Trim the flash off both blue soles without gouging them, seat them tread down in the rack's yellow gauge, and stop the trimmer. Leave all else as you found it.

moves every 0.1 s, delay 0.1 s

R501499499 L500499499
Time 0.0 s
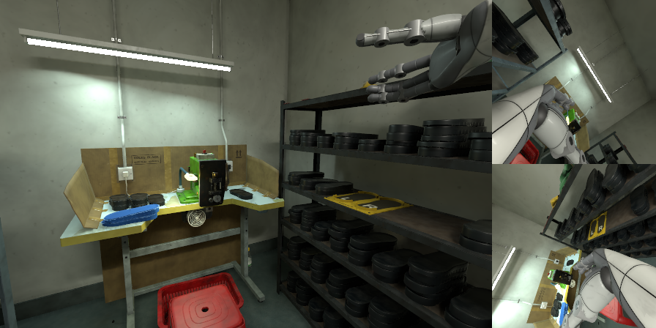C508 R550471344420501560556539573104t509490633i525612635m507613635r489613631e631526290 L408475309565493576576503435104t509510633i525388635m506387635r489387631e348551252 E495508

hold
hold
R500499498
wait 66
E501506
E506527
E512557
E517582
E519589
E515572
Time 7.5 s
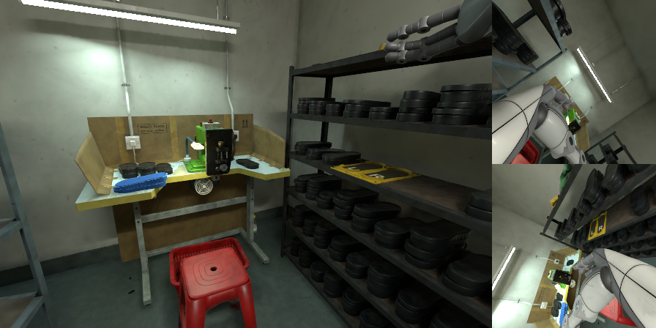C518 R555467342422501563558539571104t509490633i525612635m507613635r489613631e633521285 L412471312568493573574503432104t509510633i525388635m506387635r489387631e349547257 E497518

hold
hold
hold
hold
hold
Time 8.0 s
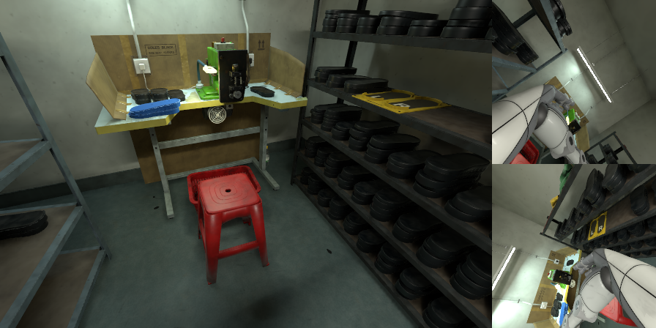C532 R560461340426501567562539568104t509490633i525612635m507613635r489613631e636515280 L416465317571493570570503429104t509510633i525388635m506387635r489387631e351541266 E500532

hold
hold
hold
hold
hold
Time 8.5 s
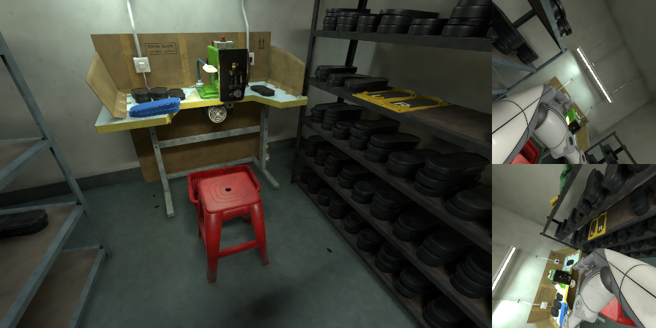C532 R560461340426501567562539568104t509490633i525612635m507613635r489613631e636515280 L416465317571493570570503429104t509510633i525388635m506387635r489387631e351541266 E500532

hold
hold
hold
hold
hold
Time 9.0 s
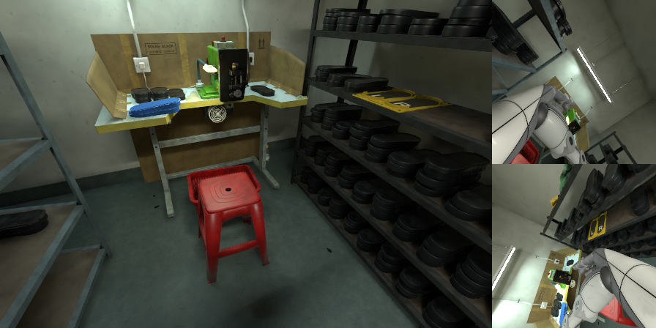C532 R560461340426501567562539568104t509490633i525612635m507613635r489613631e636515280 L416465317571493570570503429104t509510633i525388635m506387635r489387631e351541266 E500532

hold
hold
hold
hold
hold
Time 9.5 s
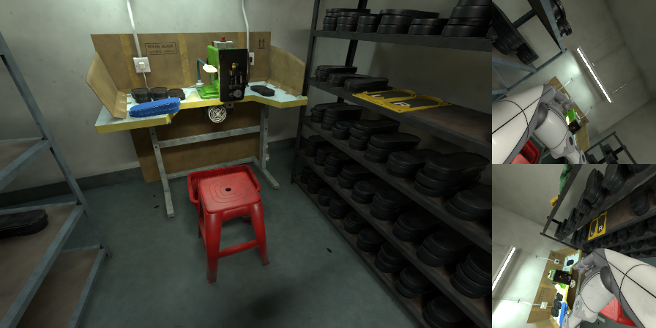C532 R560461340426501567562539568104t509490633i525612635m507613635r489613631e636515280 L416465317571493570570503429104t509510633i525388635m506387635r489387631e351541266 E500532

hold
hold
hold
hold
hold
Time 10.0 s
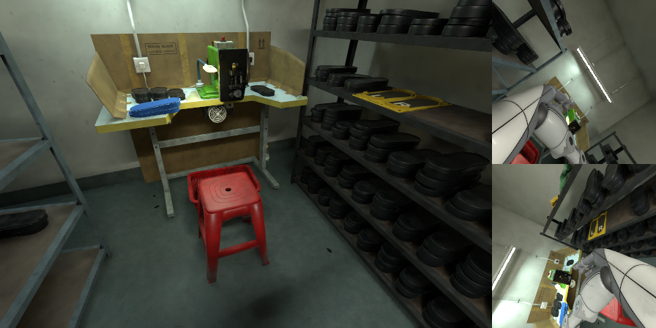C532 R560461340426501567562539568104t509490633i525612635m507613635r489613631e636515280 L416465317571493570570503429104t509510633i525388635m506387635r489387631e351541266 E500532

hold
hold
hold
hold
hold
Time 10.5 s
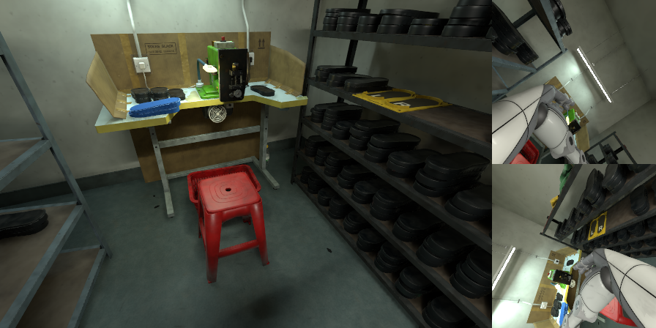C532 R560461340426501567562539568104t509490633i525612635m507613635r489613631e636515280 L416465317571493570570503429104t509510633i525388635m506387635r489387631e351541266 E500532

hold
hold
hold
hold
hold
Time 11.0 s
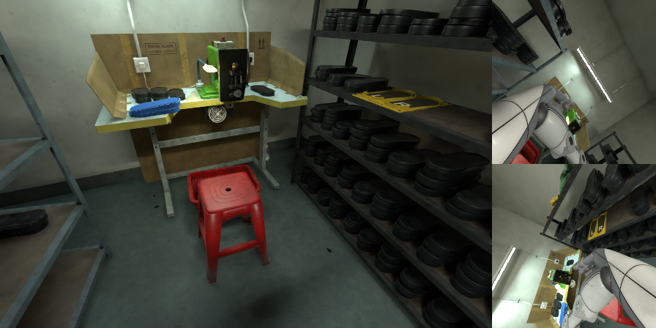C532 R560461340426501567562539568104t509490633i525612635m507613635r489613631e636515280 L416465317571493570570503429104t509510633i525388635m506387635r489387631e351541266 E500532

hold
hold
hold
R499506499499499499500
R497515500498497499500
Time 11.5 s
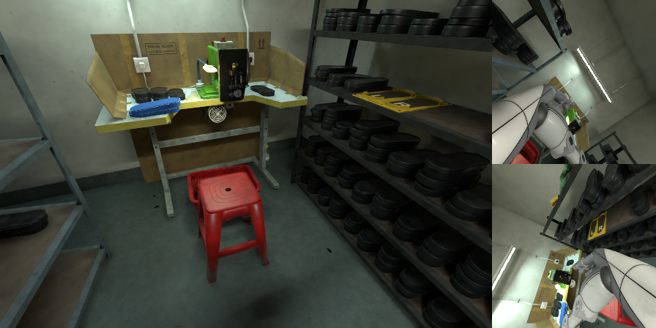C532 R560461340426501567562539568104t509490633i525612635m507613635r489613631e636515280 L416465317571493570570503429104t509510633i525388635m506387635r489387631e351541266 E500532

R494528501495494498500
R492541501492491497500
R489553500489488496500
R487560498486486496500
R486562495484486497500
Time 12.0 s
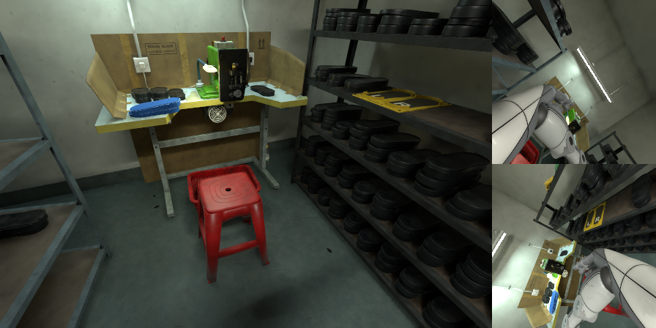C532 R556478340418510557555544571104t509490633i525612635m507613635r489613631e640523278 L416465317571493570570503429104t509510633i525388635m506387635r489387631e351541266 E500532

R485562492483485498500
R485562489481485499500
R484562487480485501500
R484560484478485502500
R484558481476484503500
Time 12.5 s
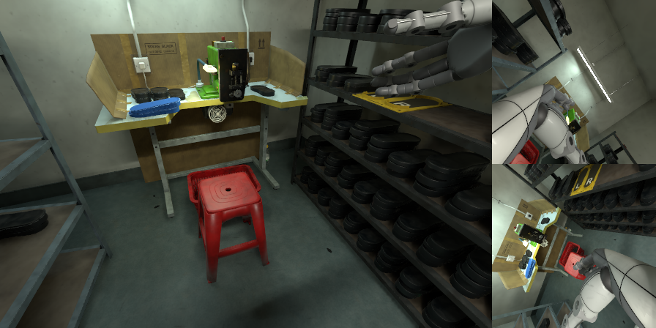C532 R548511335408525529538564566104t509490633i525612635m507613635r489613631e644538278 L416465317571493570570503429104t509510633i525388635m506387635r489387631e351541266 E500532

R484553480474484505500
R484550479473485506500
R485544480472485507500
R486539480472486508500
R488533482472487509500
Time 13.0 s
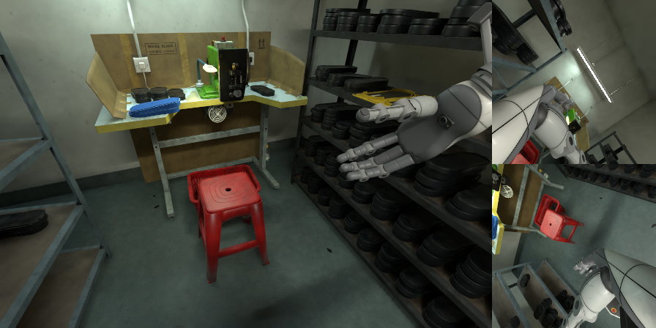C532 R539538324402520492516591537104t509490633i525612635m507613635r489613631e643556283 L416465317571493570570503429104t509510633i525388635m506387635r489387631e351541266 E500532

R489529483472487509500
R490524486472488510500 L501499498
R490521488472489510500
R491518490471489510500
R492516492472489510500
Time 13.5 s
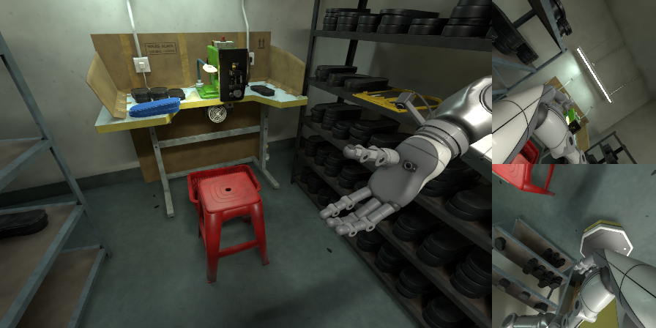C532 R534552315406492468496599489104t509490633i525612635m507613635r489613631e637577287 L416465317571493570570503429104t509510633i525388635m506387635r489387631e351540266 E500532

R493514495472490510500
R494512498471491510500
R494511501471491509500
R495510502471491509500
R496510504471492509500
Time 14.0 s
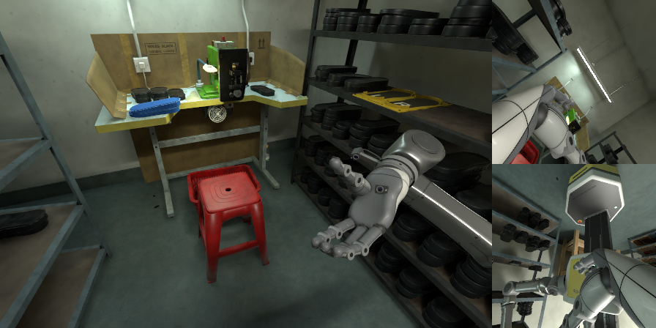C532 R530557313416458465487578439104t509490633i525612635m507613635r489613631e628596289 L416465317571493570570503429104t509510633i525388635m506387635r489387631e351540266 E500532

R496510507471492509500
R496511509471492509500
R497512511471492509500
R498513513471492508500
R498514514471492508500
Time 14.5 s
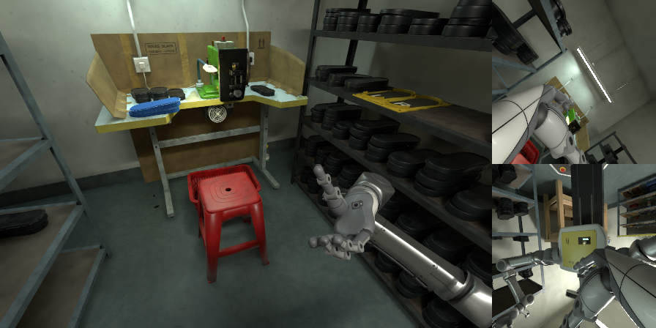C532 R529562318429432483490534407104t509490633i525612635m507613635r489613631e618612286 L416465317571493570570503429104t509510633i525388635m506387635r489387631e351540266 E500532

R497516515470492508500e483524488
R498518516470492507500
R498520516470492507500
R498522517470492506500
R497524517470491506500
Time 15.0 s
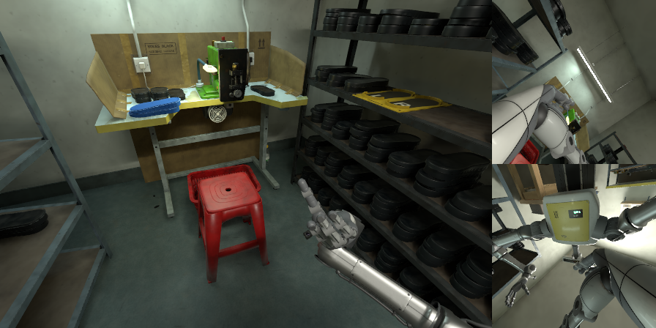C532 R528571328439422513503481402104t509490633i525612635m507613635r489613631e609625279 L416465317571493570570503429104t509510633i525388635m506387635r489387631e351541266 E500532

R497526517470491506500
R497529516470492506500
R497532515470492505500
R496535514470491505500e494514477
R495537512470491505500e495512477
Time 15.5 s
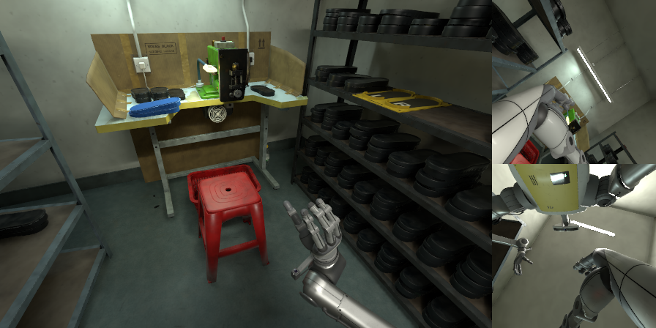C532 R526586338441432544522435428104t509490633i525612635m507613635r489613631e603635268 L416465317571493570570503429104t509510633i525388635m506387635r489387631e351541266 E500532

R494539509470492505500e495512475
R492541507470492505500
R490544504470492504500
R489546501469492504500
R488547496469492505500
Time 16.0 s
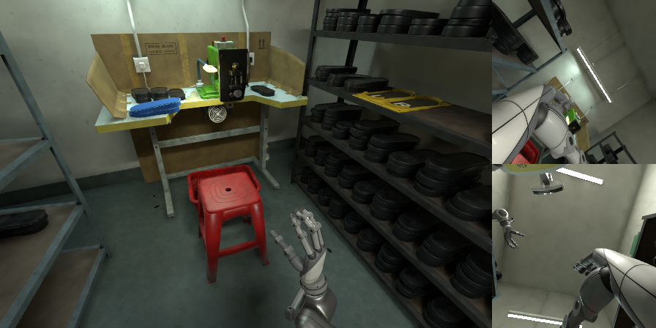C532 R522608344437456565537411476104t509490633i525612635m507613635r489613631e600641256 L416465317571493570570503429104t509510633i525388635m506387635r489387631e351541266 E500532

R486548492470493505500
R483549487470493505500e492509463
R480549482469494506500e489508460
R478549475469496506500
R475547469470497506500
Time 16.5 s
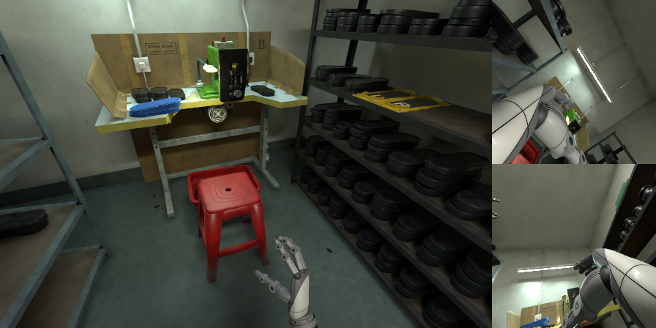C532 R513635340431488571546417530104t509490633i525612635m507613635r489613631e595646237 L416465317571493570570503429104t509510633i525388635m506387635r489387631e351540266 E500532

R473544463471499507500
R472539460472501508500e460503436
R473531459475503507500e458498439
R476522462480503506500e467495452
R483514471486503505500e483495473
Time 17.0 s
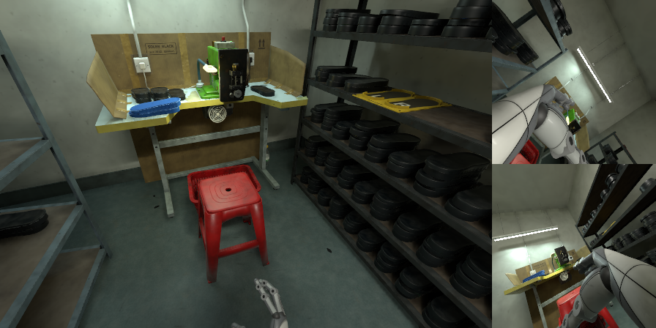C532 R499658322430514570555449566104t509490633i525612635m506613635r489613631e578648207 L416465317571493570570503429104t509510633i525388635m506387635r489387631e351541266 E500532

R490508482492502503500e493497487
R495504491496501501500e496498495
hold
hold
R501499500
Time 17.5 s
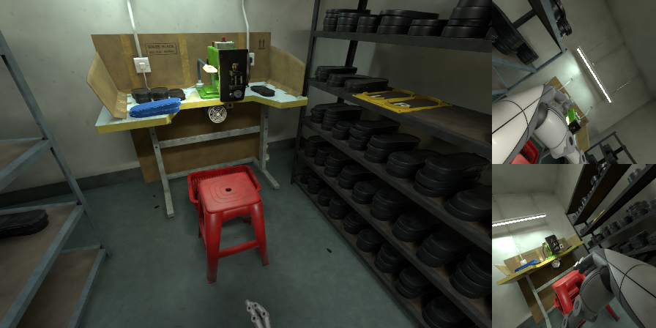C532 R494663313432521570560462570104t509490633i525612635m507613635r489613631e573647199 L416465317571493570570503429104t509510633i525388635m506387635r489387631e351541266 E500532

hold
hold
B504499499
B510498497
B517497495
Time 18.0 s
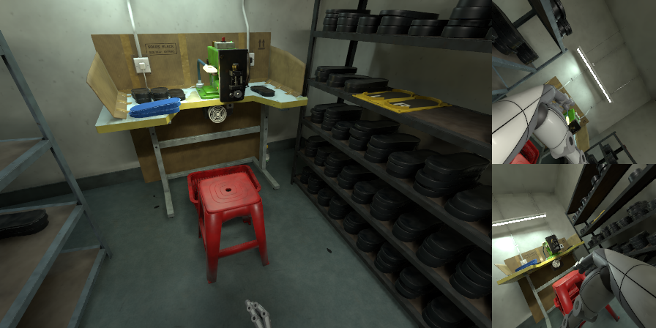C532 R494662314432521570560461570104t509490633i525612635m507613635r489613631e573647200 L416465317571493570570503429104t509510633i525388635m506387635r489387631e351541267 E500532

B525496492
B532495490
B539494488
B545493486
B551492484
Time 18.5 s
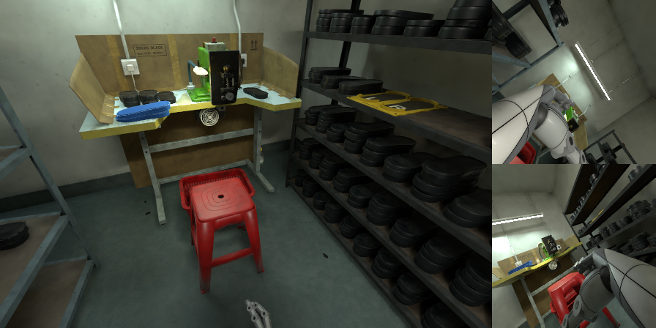C532 R494662314432521570560461570104t509490633i525612635m507613635r489613631e573647200 L416465317571493570570503429104t509510633i525388635m506387635r489387631e351541267 E500532

B556491483
B561489482
B564488480
B568488478
B571488478
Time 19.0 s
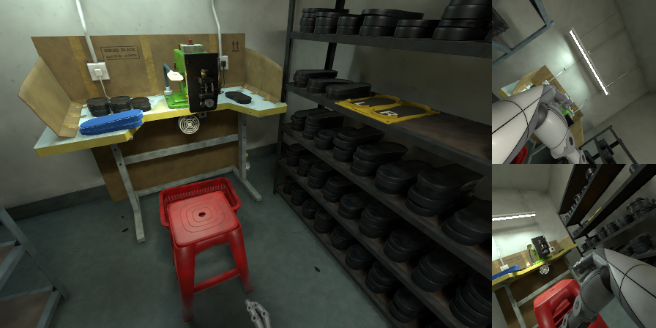C532 R494662314432521570560461570104t509490633i525612635m507613635r489613631e573647199 L416465317571493570570503429104t509510633i525388635m506387635r489387631e352541266 E500532

B573488478
B575487477
B575487476
B575487477
B574487477
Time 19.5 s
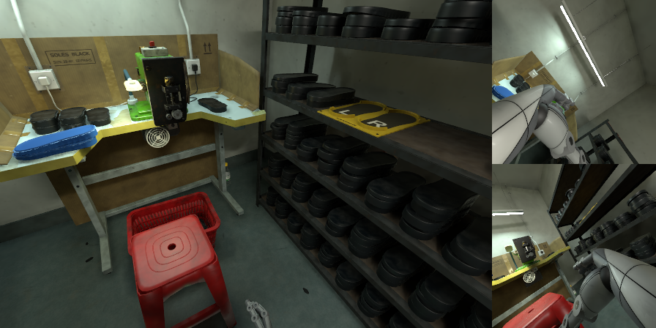C532 R494662313432522570560461570104t509490633i525612635m507613635r489613631e573647199 L416465317571493570570503429104t509510633i525388635m506387635r489387631e351541266 E500532

B572487478
B570488478
B566489479
B563489480
B558490482
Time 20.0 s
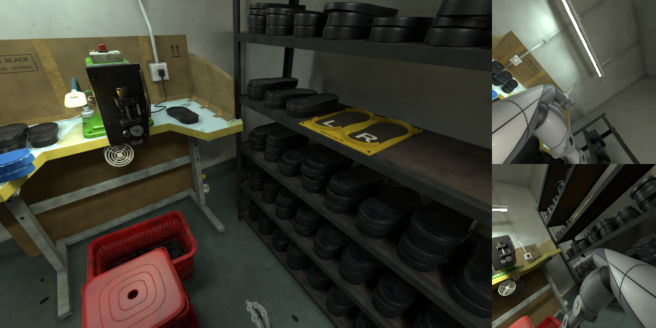C532 R494662313432521570560461570104t509490633i525612635m507613635r489613631e573647199 L416465317571493570570503429104t509510633i525388635m506387635r489387631e351541266 E500532

B553491484
L501499498 B547492486
B541493487
B535495489
B528496491
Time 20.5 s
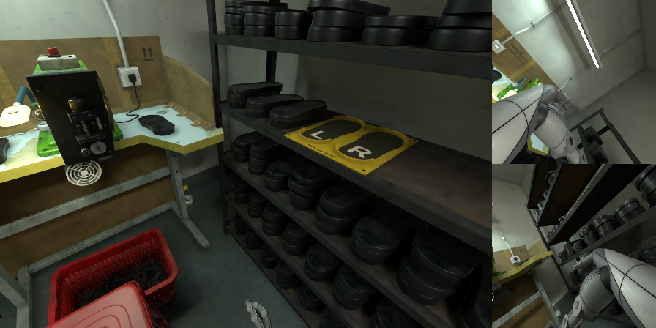C532 R494662313432522570560461570104t509490633i525612635m507613635r489613631e573647199 L416465317571493570570503429104t509510633i525388635m506387635r489387631e351541266 E500532

B521497494
B513498496
hold
hold
hold
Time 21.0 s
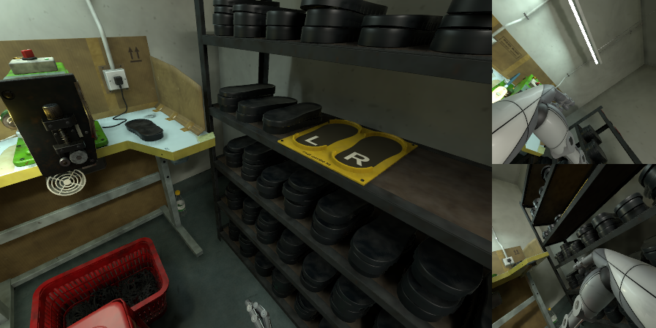C532 R494662313432522570560461570104t509490633i525612635m507613635r489613631e573647198 L416465317571493570570503429104t509510633i525388635m506387635r489387631e351541266 E500532

hold
R501499501 L502498501
R501493500e500494500 L502493500e500495501
R500485499e500486500 L501485498e500487501
R500478499e499479500 L501477498e500480500
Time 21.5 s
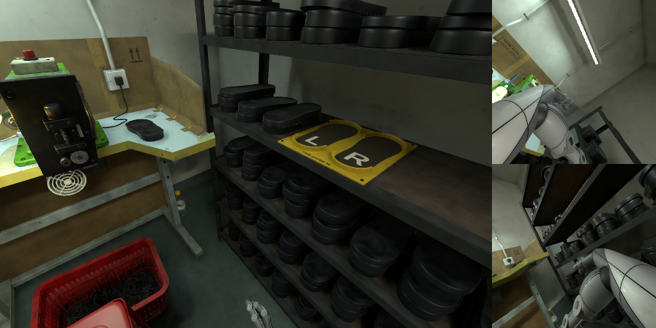C532 R494662313432521570560461570104t509490633i525612635m507613635r489613631e573647199 L416465318571493570570503429104t509510633i525388635m506387635r489387631e351540266 E500532

R501473500e499477498 L501472499e500474498
R501473500e499477498 L502473499e500475498
R501475499e499478499 L502475499e500477500
R500478499e500479500 L501478499e500480501
R500479499e500479501 L501478498e500481501
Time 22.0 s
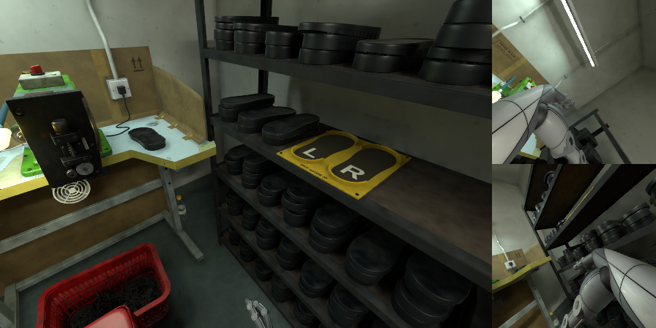C532 R494661313432522570560461570104t509490633i525612635m507613635r489613631e573647198 L416464318571493570570503429104t509510633i525388635m506387635r489387631e351539266 E500532

R501479500e500479501 L502479498e500481501
R501479500e500479501 L502478498e500480501
R501482499e501479502 L501482499e500484502
R500490499e501484503 L501489499e500491503
hold
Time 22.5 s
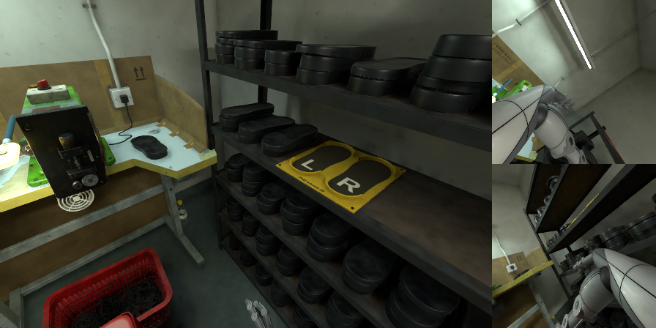C532 R494661313432521570560461570104t509490633i525612635m507613635r489613631e573647199 L416464317571493570570503429104t509510633i525388635m506387635r489387631e351540266 E500532

hold
hold
R501498499
hold
hold
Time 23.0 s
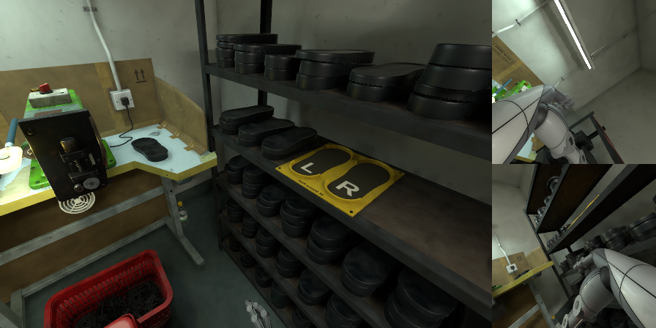C532 R494663313432521570560461570104t509490633i525612635m507613635r489613631e573647199 L416466318571493570570503429104t509510633i525388635m506387635r489387631e351541266 E500532

hold
hold
hold
hold
hold
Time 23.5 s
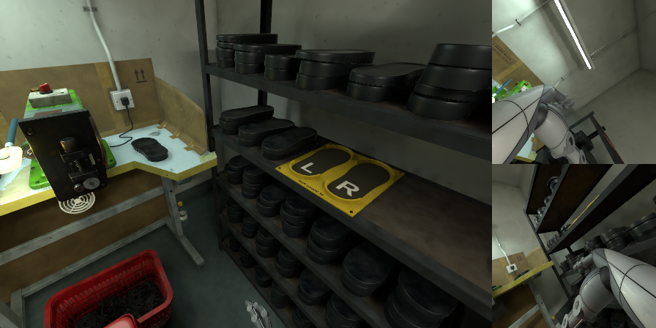C532 R494663313432521570560461570104t509490633i525612635m507613635r489613631e573647199 L416466318571493570570503429104t509510633i525388635m506387635r489387631e351541266 E500532

hold
hold
hold
hold
hold
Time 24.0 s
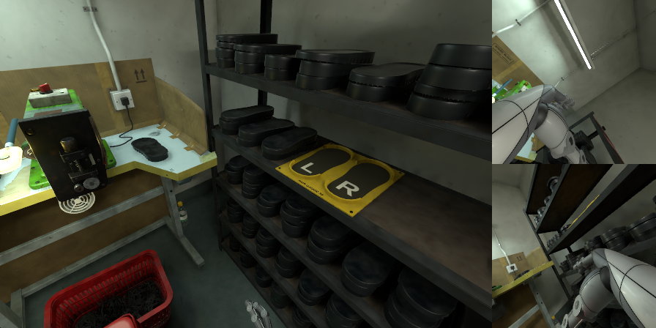C532 R494663313432521570560461570104t509490633i525612635m507613635r489613631e573647199 L416466318571493570570503429104t509510633i525388635m506387635r489387631e351541266 E500532

hold
hold
hold
hold
hold
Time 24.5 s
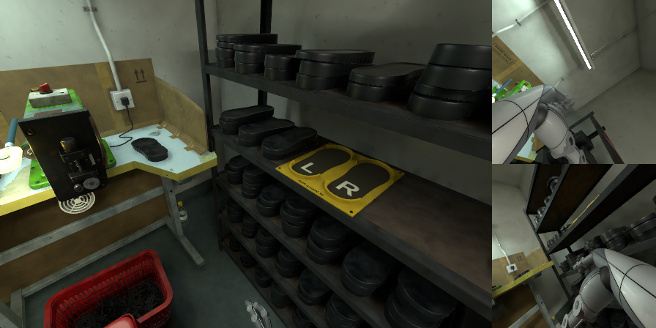C532 R494663313432521570560461570104t509490633i525612635m507613635r489613631e573647199 L416466318571493570570503429104t509510633i525388635m506387635r489387631e351541266 E500532

hold
hold
hold
hold
hold
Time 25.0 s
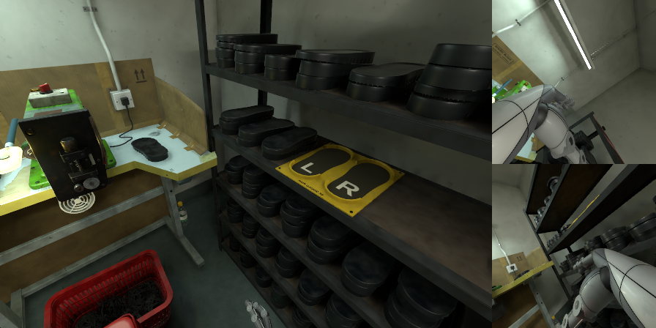C532 R494663313432521570560461570104t509490633i525612635m507613635r489613631e573647199 L416466318571493570570503429104t509510633i525388635m506387635r489387631e351541266 E500532

hold
hold
hold
hold
hold
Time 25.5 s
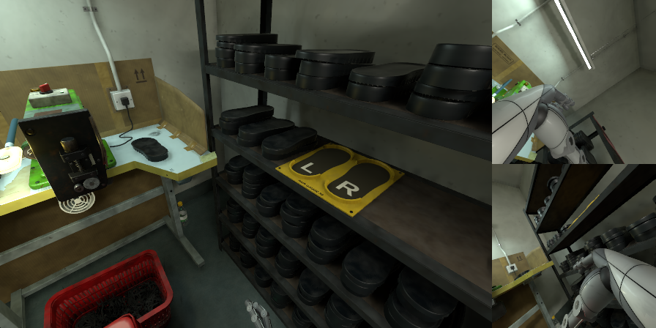C532 R494663313432521570560461570104t509490633i525612635m507613635r489613631e573647199 L416466318571493570570503429104t509510633i525388635m506387635r489387631e351541266 E500532

hold
hold
hold
hold
hold
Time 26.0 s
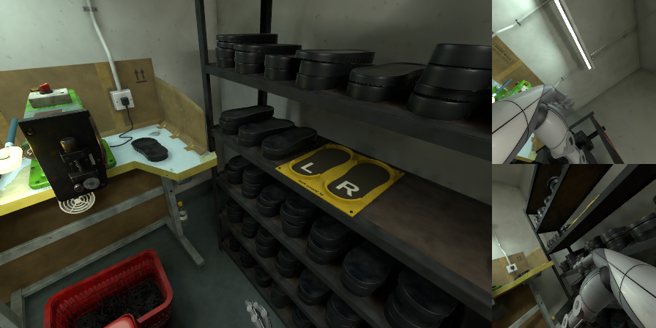C532 R494663313432521570560461570104t509490633i525612635m507613635r489613631e573647199 L416466318571493570570503429104t509510633i525388635m506387635r489387631e351541266 E500532

hold
hold
hold
Lt500499500i500499499
Lt502485504i501493497m500493499r500498500
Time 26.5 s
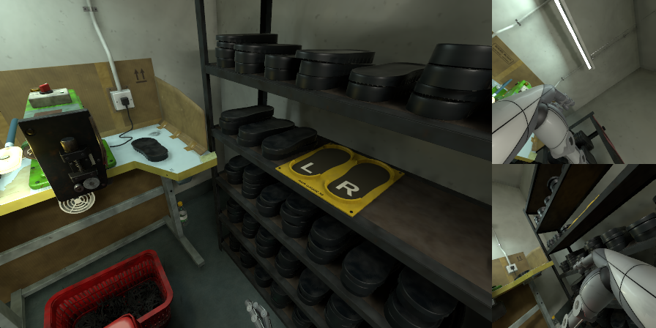C532 R494663313432521570560461570104t509490633i525612635m507613635r489613631e573647199 L416466318571493570570503429104t509510633i525388635m506387635r489387631e351541266 E500532

Lt509446503i502476488m499478496r498488496
Lt515412487i503463476m499459485r496472487
Lt518408469i503467474m498463482r494467482
Lt514435464m499472481r494472480
Lm499487488r496485487
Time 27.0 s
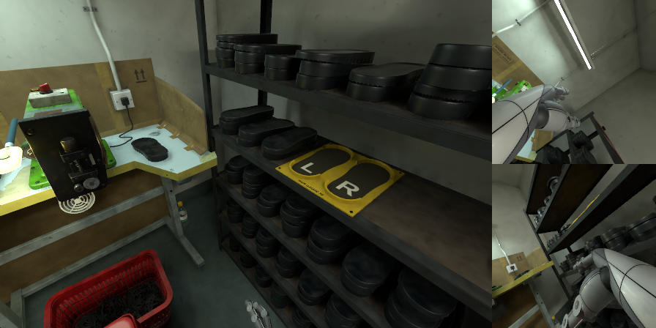C532 R494663313432521570560461570104t509490633i525612635m507613635r489613631e573647199 L416466318571493570570503429061t523428627i528353613m505349623r485360620e351541266 E500532

Lt502492493i499500500r498493493
Lt500502499i495515513m499515512r500503503
Lt497516500i490548528m499563524r502537521
Lt495534491i491580524m501604497r505590511
Lt494547481i496578510m503594458r507602467
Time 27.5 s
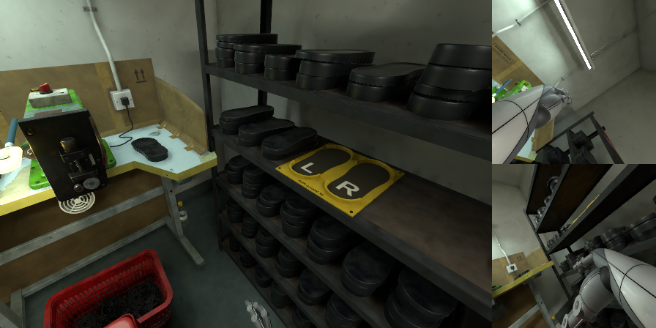C532 R494663313432521570560461570104t509490633i525612635m507613635r489613631e573647199 L416466318571493570570503429024t529403607i523368625m504358628r482355616e351541266 E500532

Lt495542478i501559500m502551450r506569444
Lt496537473r503522454
Lt497534471i505535495
Li504531495m500501497
Lt498530465i503524495m500501497
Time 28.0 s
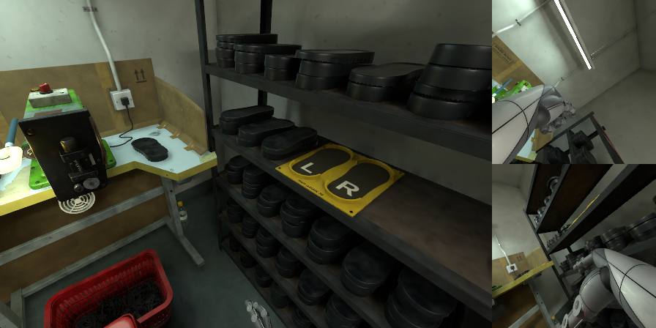C532 R494663313432521570560461570104t509490633i525612635m507613635r489613631e573647199 L416466318571493570570503429000t524424624i514420639m506452585r489457573e351541266 E500532

L500500500499500501500i501511497
L496501504498499502500i500502499m500500498
L490504512496498504500t500502497m500500498
L482509522493498507500t500500498i500501499
L476514532490497509500
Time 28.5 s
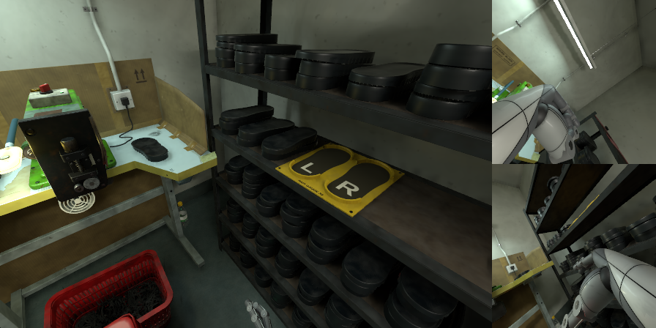C532 R494663313432521570560461570104t509490633i525612635m507613635r489613631e573647199 L414467320570497571571503430000t522454589i518444634m506453581r489457572e351541266 E500532

L470517540488496511500
L468519543487495512500e500497498
L468520546487495512500t500499499
L469521547488495512500
L470521547490496513500
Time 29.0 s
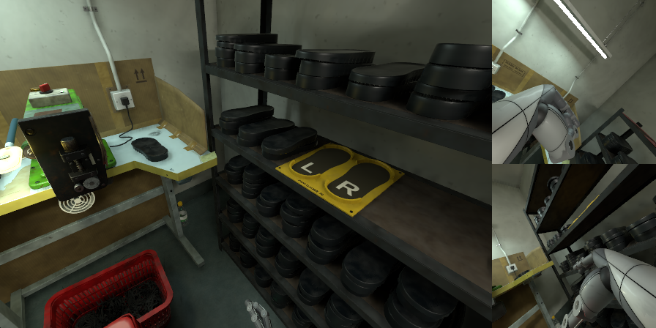C532 R494662313432522570560461570104t509490633i525612635m507613635r489613631e573647199 L398477341564526572575502434000t522453587i518445633m506453580r489457572e351541265 E500532

L470522548491496513500e505497513
L471523549491496512500
L473524549492496512500
L473523549493496512500
L473523548494496512500
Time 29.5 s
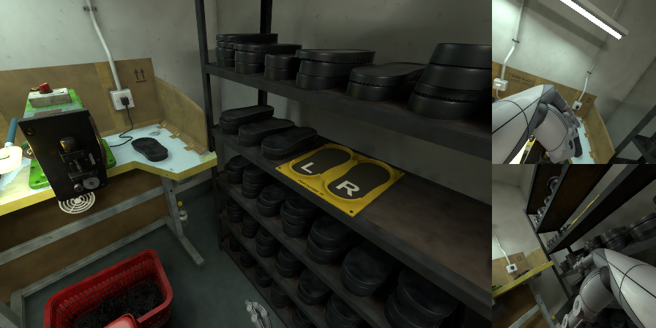C532 R494662313432522570560461570104t509490633i525612635m507613635r489613631e573647199 L382491366551551569577507437000t522453587i518445633m506453580r489457572e354538271 E500532

L473524548494496513500
L474526548495496514500
L474526548496496515500e514504526
L473526548497496516500e515504526
L472526547498496516500e515503524
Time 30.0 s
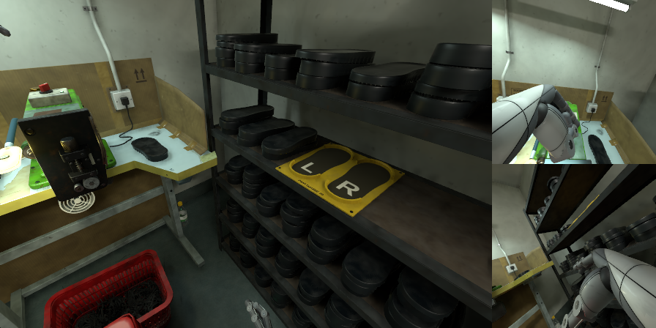C532 R494662313432521570560461570104t509490633i525612635m507613635r489613631e573647199 L366505391534569564578518439000t522453587i518445633m506453580r489457572e360538284 E500532

L471527545499495517500e515504523
L470527543500495519500e516506524
L469528542500495521500e517506523
L467528541500495523500
L468527537501494523500
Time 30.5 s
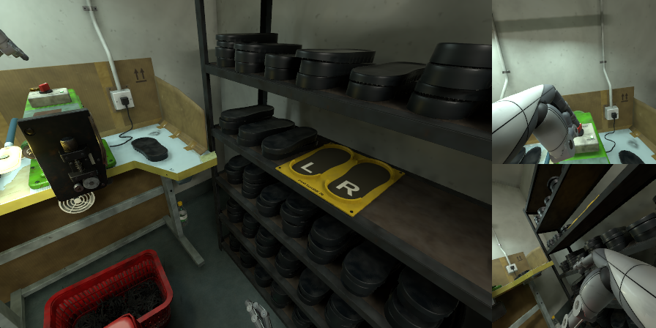C532 R494662313432522570560461570104t509490633i525612635m507613635r489613631e573647199 L349521415507578562572539443000t522453587i518445633m506453580r489457572e368540296 E500532

L471523530501495521500
L476518523501496518500e514495513
L483511514502497513500e509493508
L491504507502498508500e506494505
hold
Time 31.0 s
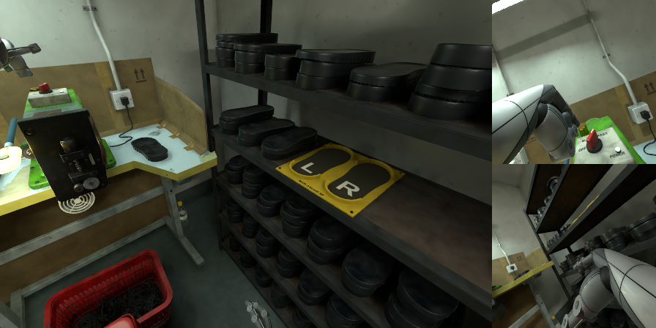C532 R494662313432521570560461570104t509490633i525612635m507613635r489613631e573647198 L333533429477576561560560447000t522453587i518445633m506453580r489457572e375539303 E500532

L501497500501499501500
hold
hold
hold
hold
